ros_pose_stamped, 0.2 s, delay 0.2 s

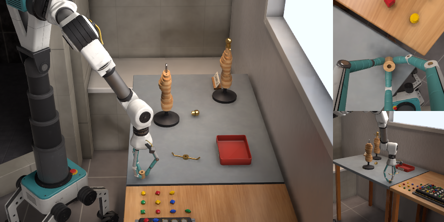R -10 -692 19, 0 1 -100, -71 70 0, 18, tips 0 -14 199, 15 8 199, -14 8 199. Base. Camera -1046 -1783 1285, 62 57 -54, 68 -73 0
pose: {position: {x: -0.0100, y: -0.6921, z: 0.0190}, orientation: {x: -0.388, y: 0.922, z: 0.002, w: 0.002}}
gripper: {position: 0.0184}
thumb: {thumb_x: 0.0000, thumb_y: -0.0144, thumb_z: 0.1989}
index: {index_x: 0.0146, index_y: 0.0083, index_z: 0.1993}
middle: {middle_x: -0.0135, middle_y: 0.0079, middle_z: 0.1991}
base: {forward: 0.0000, left: 0.0000, turn_left: 0.000}

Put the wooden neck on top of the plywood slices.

pose: {position: {x: -0.0071, y: -0.6909, z: 0.0272}, orientation: {x: -0.388, y: 0.922, z: 0.002, w: 0.002}}
gripper: {position: 0.0034}
thumb: {thumb_x: 0.0000, thumb_y: -0.0082, thumb_z: 0.1968}
index: {index_x: 0.0052, index_y: 0.0030, index_z: 0.1958}
middle: {middle_x: -0.0046, middle_y: 0.0028, middle_z: 0.1960}
base: {forward: 0.0001, left: 0.0001, turn_left: 0.000}
